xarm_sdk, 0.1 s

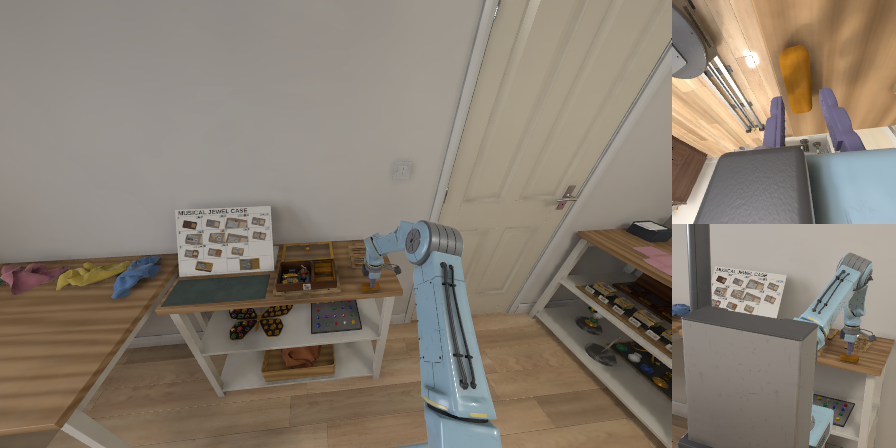R 668 -36 847, 0 0 -100, 100 0 0, 35. Base. Camera 29 176 1534, 85 -8 -52, -10 -100 0
arm.set_servo_cartesian([667.7, -35.8, 847.5, 179.9, 0.0, 90.0])
arm.set_gripper_position(419)
base.move(0.0, 0.0, 0.0)

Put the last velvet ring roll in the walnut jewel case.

arm.set_servo_cartesian([667.8, -34.8, 840.5, 179.9, 0.0, 90.5])
